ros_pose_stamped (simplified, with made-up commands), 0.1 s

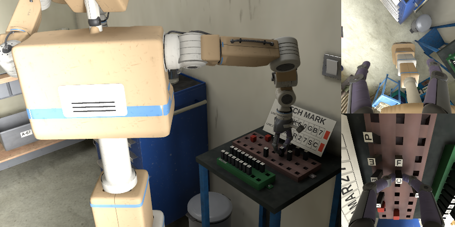R 233 -608 51, 0 0 -100, -64 77 0, 8, tips 0 -11 145, 0 13 146. L 398 98 388, 0 0 -100, 0 -100 0, 126, tips 0 75 146, 0 -74 147. Base. Camera -1059 -342 859, 89 11 -44, 9 -99 -8
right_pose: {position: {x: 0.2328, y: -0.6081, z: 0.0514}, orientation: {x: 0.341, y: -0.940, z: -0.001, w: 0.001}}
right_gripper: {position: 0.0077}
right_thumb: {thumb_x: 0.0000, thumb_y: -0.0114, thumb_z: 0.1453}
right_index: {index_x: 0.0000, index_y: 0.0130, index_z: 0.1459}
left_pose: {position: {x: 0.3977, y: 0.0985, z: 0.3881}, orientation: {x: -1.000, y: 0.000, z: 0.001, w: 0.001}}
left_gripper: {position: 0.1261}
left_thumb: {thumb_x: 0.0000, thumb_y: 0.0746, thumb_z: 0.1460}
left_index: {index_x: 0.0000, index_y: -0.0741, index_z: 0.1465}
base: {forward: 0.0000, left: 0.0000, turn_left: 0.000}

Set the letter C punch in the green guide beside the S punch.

right_pose: {position: {x: 0.2333, y: -0.6085, z: 0.0712}, orientation: {x: 0.340, y: -0.940, z: -0.001, w: 0.001}}
right_gripper: {position: 0.0000}
right_thumb: {thumb_x: 0.0000, thumb_y: 0.0081, thumb_z: 0.1353}
right_index: {index_x: 0.0000, index_y: -0.0167, index_z: 0.1300}
left_pose: {position: {x: 0.3976, y: 0.0985, z: 0.3881}, orientation: {x: -1.000, y: 0.000, z: 0.002, w: 0.001}}
base: {forward: -0.0001, left: -0.0001, turn_left: 0.000}
